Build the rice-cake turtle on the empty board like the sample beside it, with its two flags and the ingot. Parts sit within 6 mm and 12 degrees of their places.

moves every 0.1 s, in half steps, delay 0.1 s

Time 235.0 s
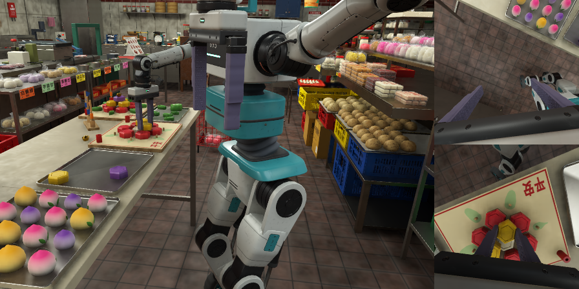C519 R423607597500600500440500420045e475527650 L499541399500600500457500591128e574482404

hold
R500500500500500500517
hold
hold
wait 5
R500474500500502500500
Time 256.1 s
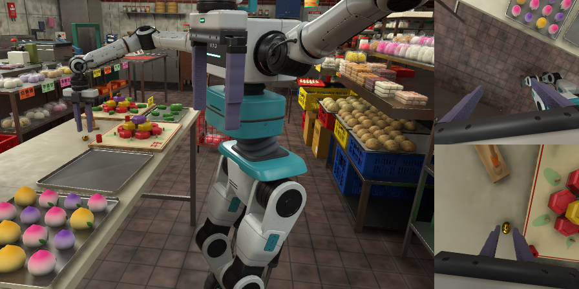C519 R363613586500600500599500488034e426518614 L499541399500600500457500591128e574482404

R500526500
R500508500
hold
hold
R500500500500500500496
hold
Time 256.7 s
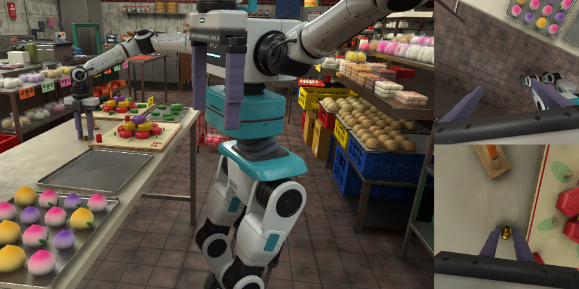C519 R363618585500600500599500488034e426520614 L499541399500600500457500591128e574482404

hold
R500500500500500500496
hold
R500500500500500500496
hold
hold
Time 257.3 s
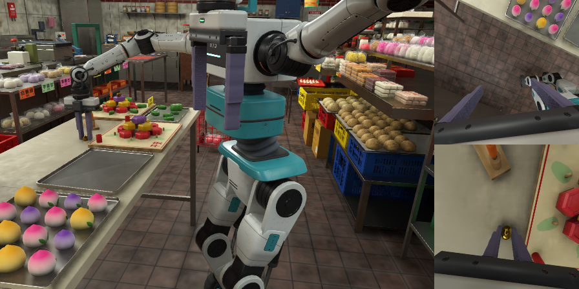C519 R363618585500600500599500488025e426520614 L499541399500600500457500591128e574482404

R500484500
R500456500500500500496
R510428504
R531410511e531456543
R561412520e552464565
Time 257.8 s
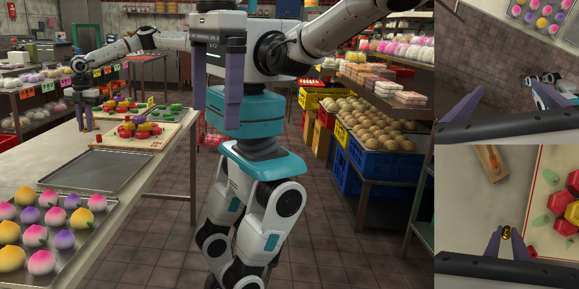C519 R366604586499600500599501488025e430513620 L499541399500600500457500591128e574482404

R594430532
R615448540
R623456543
R622460542
R619464541
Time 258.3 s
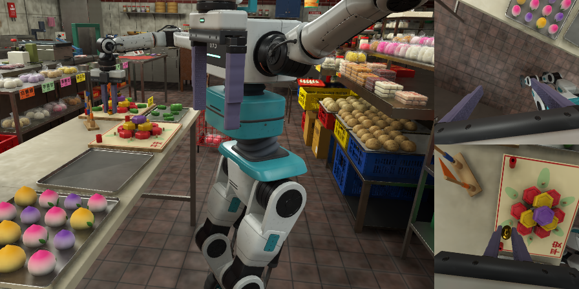C519 R395588597499600500599501488025e455519643 L499541399500600500457500591128e574482404

R608474539
R592490533
R566510522e561536515
R533528512e530522505
R510530504
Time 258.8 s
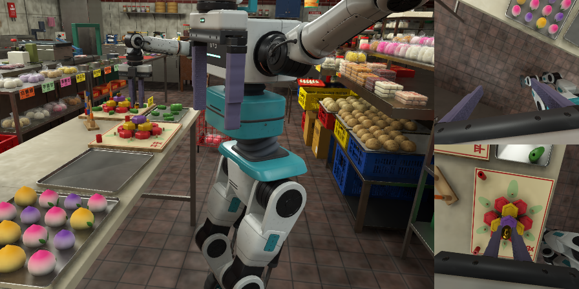C519 R415588604500600500599500488025e474530649 L499541399500600500457500591128e574482404

hold
hold
R500500500
hold
R500508500
R501522502
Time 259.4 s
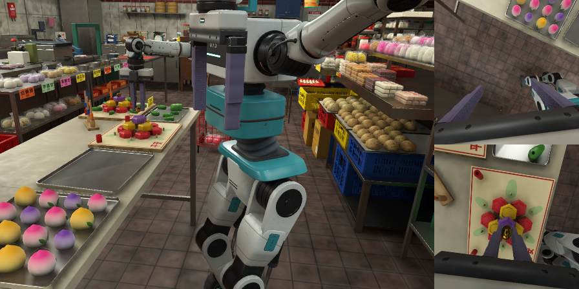C519 R416590604500600500599500488025e475530650 L499541399500600500457500591128e574482404

R501530502
R501526502
R500516500
hold
hold
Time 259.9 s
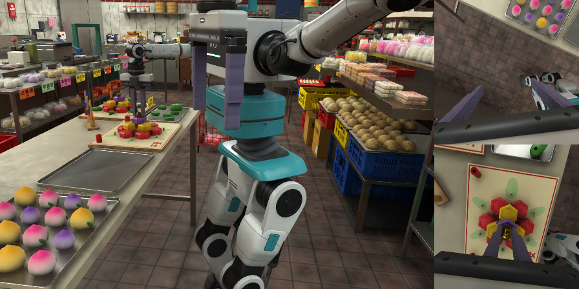C519 R416596604500600500599500488025e475529650 L499541399500600500457500591128e574482404

hold
R500500500500500500510
hold
hold
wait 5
R500476500
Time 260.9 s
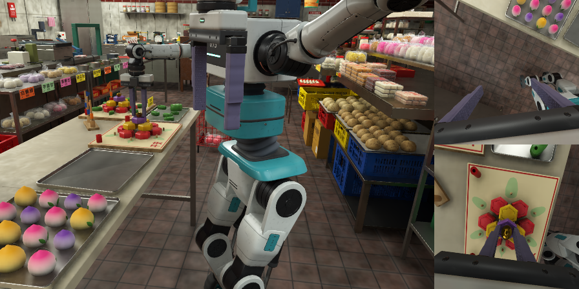C519 R416596604500600500599500488035e475529650 L499541399500600500457500591128e574482404

R497454503
R477446518500498500500
R454450535
R435474547500498500500e469488494
R426498555500498500500e466490491
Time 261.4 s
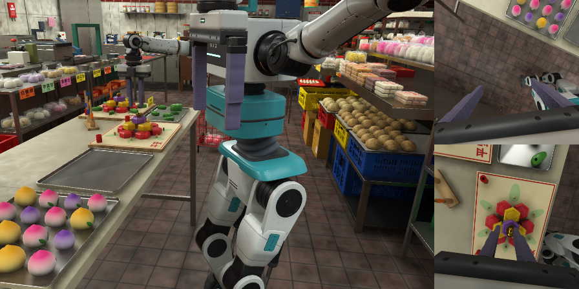C519 R409584609500600500599500489035e471527649 L499541399500600500457500591128e574482404

R430510556
R442510547501498502500
R466508527
hold
hold
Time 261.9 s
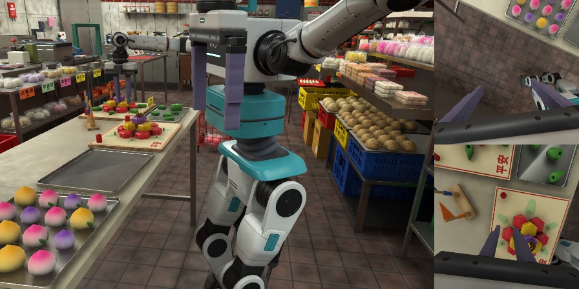C519 R395586620500600499600499491035e465524647 L499541399500600500457500591128e574482404

hold
hold
B500500501
B500500506
B500500516
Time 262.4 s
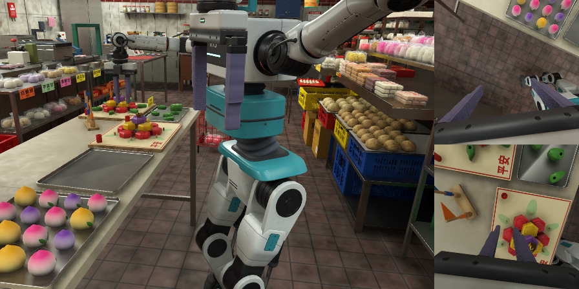C519 R394586619500600500600500491035e464524647 L500541399500600500457500590128e575482404

B500500528
R499498498 L502500499 B500500539
B500500548
R499500498 L502500499 B500500557
B500500565
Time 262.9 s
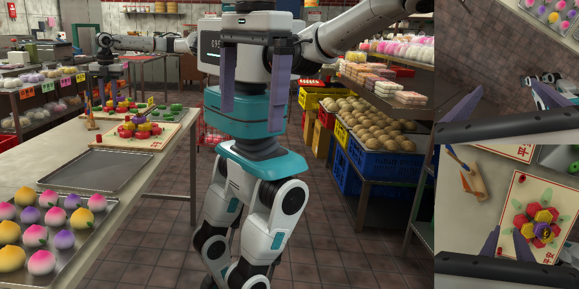C519 R381586597500600500600500507035e446524635 L520541396500600500443500582128e593482413

R499500498 L502500499 B500500571
B500500574
R500500500500498500500 B500500577
R500500500 B500500578
B500500577
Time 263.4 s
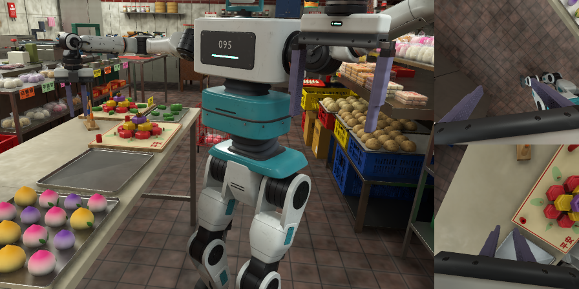C519 R367586552500600500594500535035e418524607 L558541398500600500422500563128e623482435

B500500574
B500500569
B500500563
B500500555
R501500502 B500500546
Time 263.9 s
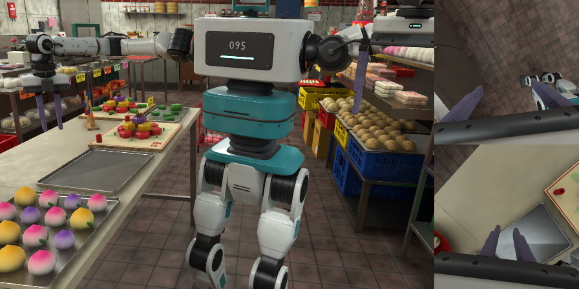C519 R366586510500600500582500558035e402524576 L589541409500600500409500542128e643482461

B500500536
L498500501 B500500526
R498500501 B500500514
R499500503500502500500 L497500499 B497500504
B489500500
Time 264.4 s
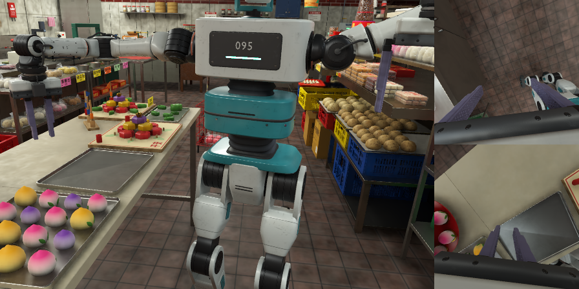C519 R368586497500600500577500564035e398524566 L598541415500600500406500534128e647482471

B476500499
B462500500
B451500500
B443500500
B439500500
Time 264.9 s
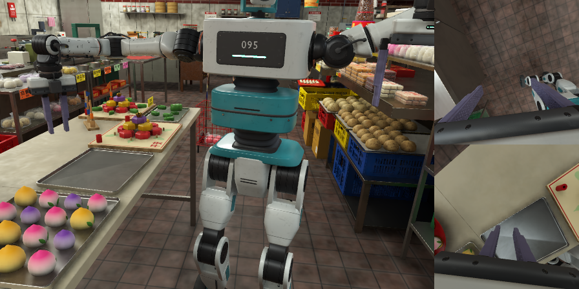C519 R375586518500600500577500564035e405524586 L605541435500600500406500534128e654482491

B438500501
B441500501
B448500500
B457500500
B468500500
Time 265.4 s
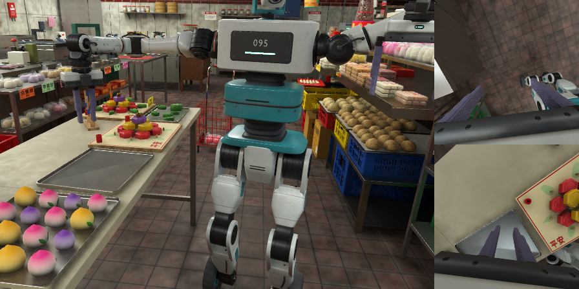C519 R385586546500600500577500564035e416524614 L616541463500600500406500534128e665482519

B481500500
R499502498 B493500498
B500500493
B502500484
B501500473
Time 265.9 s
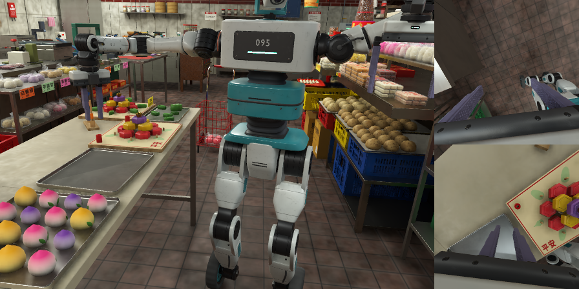C519 R386586554500600500578500562035e418524622 L615541466500600500407500536128e665482521

R499500503 L498500501 B499500463
R499500503 B499500454
R499500503 B499500445
L499498498 B500500438
R501500502 B500500432
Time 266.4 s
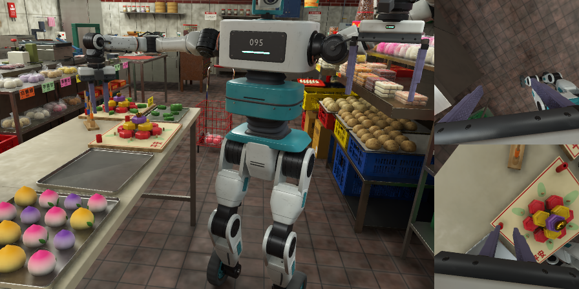C519 R385586585500600500589500546035e429524645 L593541456500600500415500553128e652482501

B500500427
B500500424
L498500501 B500500422
B500500420
B500500421
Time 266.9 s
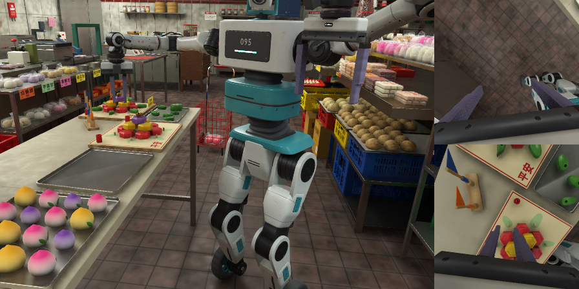C519 R393586632500600500598500519035e453524677 L555541449500600500434500575128e625481474

B500500423
B500500427
B500500431
B500500437
L502500499 B500500444
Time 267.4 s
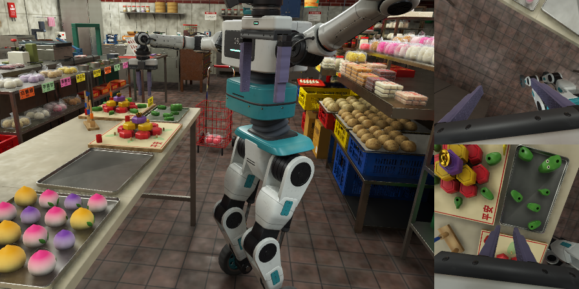C519 R414586672500600500600500492035e483524700 L520541452500600500456500590128e594481458

B500500452
B500500461
R499500498 B500500471
L502500499 B500500482
R499500498 B500500492
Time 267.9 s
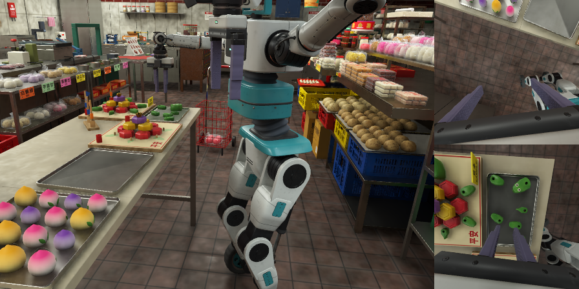C519 R427586689500600500598500478035e500524707 L503541457500600500469500595128e578482453

R497500499
hold
hold
hold
R484520498500474500504
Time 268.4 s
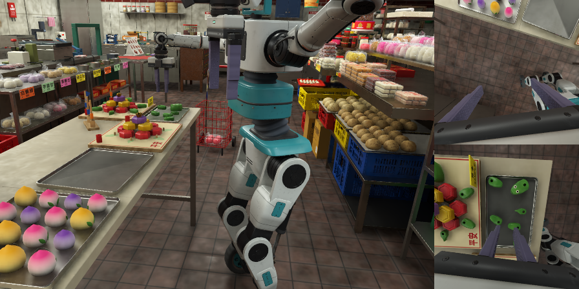C519 R427586690500600500598500478035e500524707 L503541457500600500469500595128e578482453

R469540498500448500500
R465548500500436500500
R470546500501430502500
R478548499501426502500
R485552500498426501500
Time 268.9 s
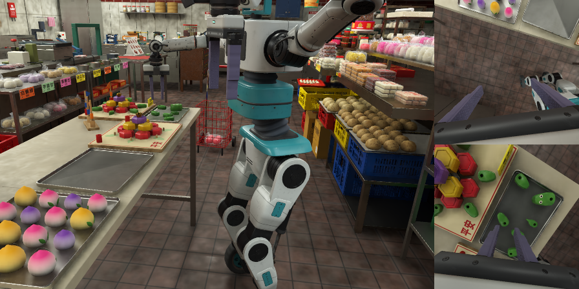C519 R419598689500600500593500537039e492520705 L503541457500600500469500595128e578482453

R491556499498434501500
R494552501501444502500
R498532501501466502500
R499510498
hold
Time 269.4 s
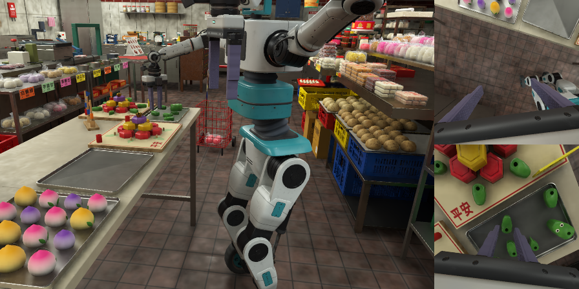C519 R418608689500600500571500571039e488519704 L503541457500600500469500595128e578482453

hold
R499506503500488500500
R499514503500476500500
R501524502500482500500
R500530500
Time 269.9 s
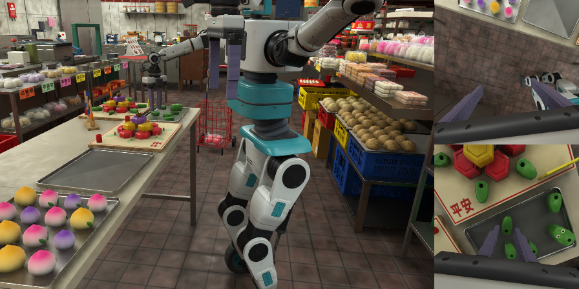C519 R418611689500600500563500578039e487519703 L503541457500600500469500595128e578482453

R500530500
R500524500
R500514500
hold
hold
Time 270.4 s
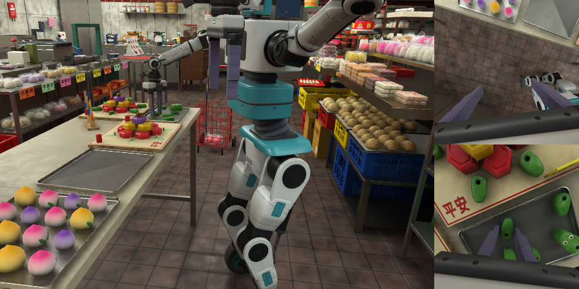C519 R418617689500600500562500578039e485519702 L503541457500600500469500595128e578482453

hold
R500500500500500500497
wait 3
R500500500500500500497
hold
R500500500500500500497
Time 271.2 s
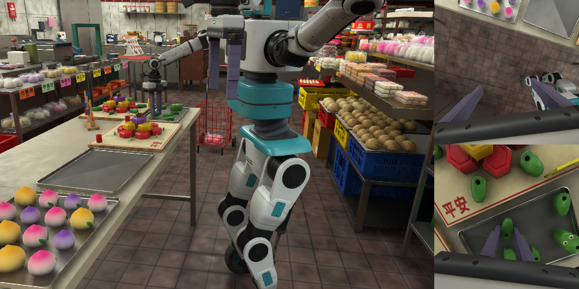C519 R418617689500600500562500578033e485519702 L503541457500600500469500595128e578482453

hold
hold
hold
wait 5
R499474498
R499470498
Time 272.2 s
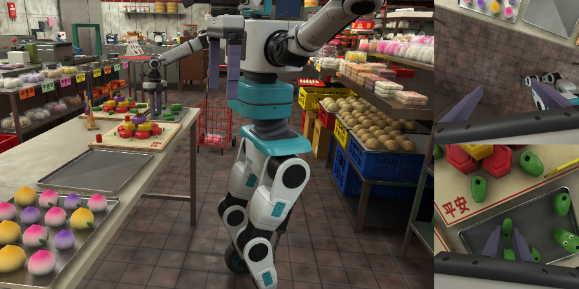C519 R418615689500600500562500578030e486519703 L503541457500600500469500595128e578482453

hold
R500500500
hold
R499492498
R498478496
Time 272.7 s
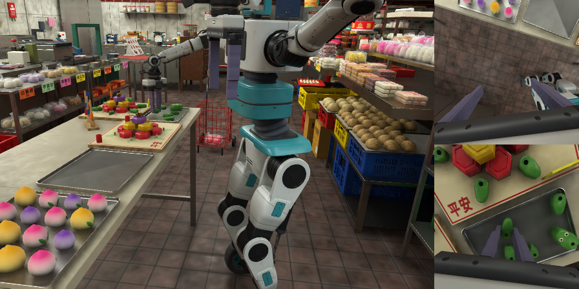C519 R418612689500600500562500578030e487519703 L503541457500600500469500595128e578482453

R489468468
R474464428
R464470400500498500500
R460480386
R461488382
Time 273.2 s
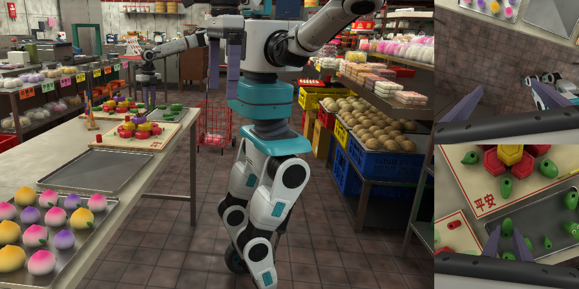C519 R411604669500600500562500579030e477516698 L503541457500600500469500595128e578482453

R458490381500498500500e420478439
R458492381
R455490380498498501500
R458492385
R461496393500498500500
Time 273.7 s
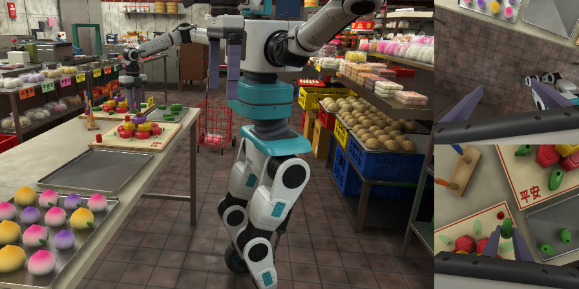C519 R399602637500600500561500580030e457512679 L503541457500600500469500595128e578482453

R467506407
R474518424
R483530455
R492534482
R498526496
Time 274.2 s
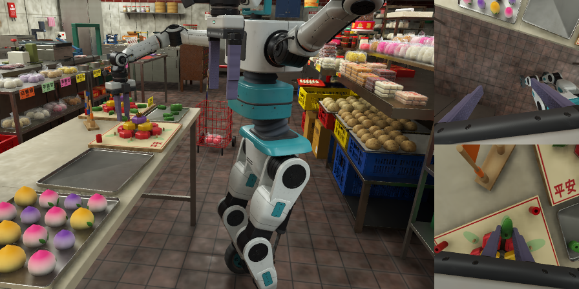C519 R393608620501600500560499580030e448515664 L503541457500600500469500595128e578482453

hold
hold
hold
hold
R498510501
R497518499
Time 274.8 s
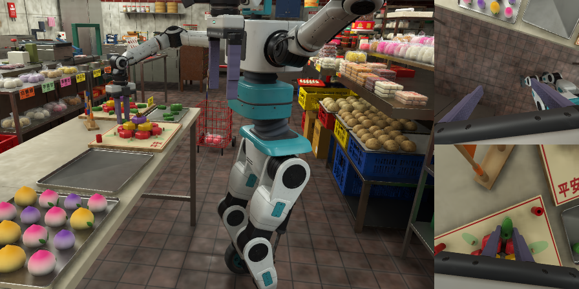C519 R393609620500600500560500580030e448516664 L503541457500600500469500595128e578482453

R499522498
R502520499e497502493
hold
R500502500
hold
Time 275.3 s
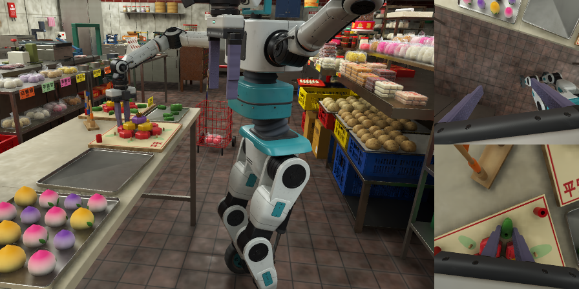C519 R393614620500600500560500580030e447517663 L503541457500600500469500595128e578482453

hold
R500500500500500500509
hold
hold
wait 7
R501474502500498500500
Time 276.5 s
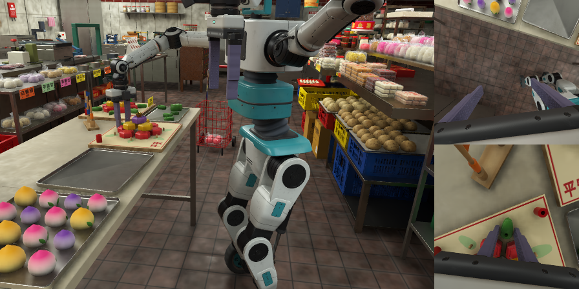C519 R393614620500600500560500580039e447517663 L503541457500600500469500595128e578482453

R503450507
R519442529500496500500
R541452554500492500500
R557472578500488500500
R565494592499486498500
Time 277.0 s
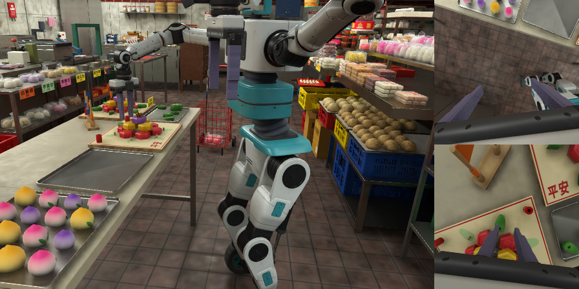C519 R399602628499600500556500583039e456511677 L503541457500600500469500595128e578482453

R569508597499484498500
R569514597499482498500
R569516597499482498500
R569516597502484499500
R568516595502484499500
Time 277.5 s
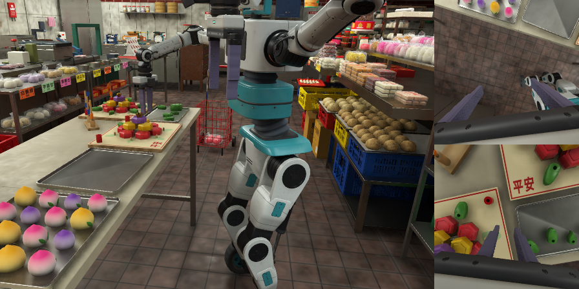C519 R418604655500600499542501591039e479516699 L503541457500600500469500595128e578482453

R564514590500484500500
R557512582500488500500
R549512570501492497500e574526521
R541510556501494497500e556520515
R531508541500494500500e545516509
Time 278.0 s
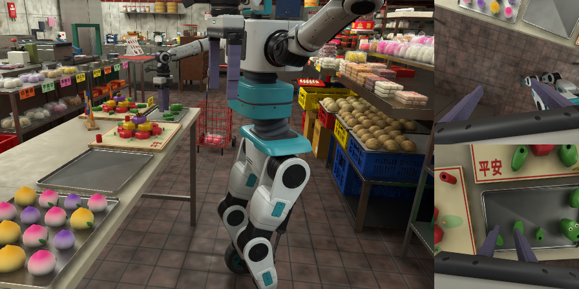C519 R434608677500600499532501595039e501523708 L503541457500600500469500595128e578482453

R518504527
hold
R500500500
hold
hold
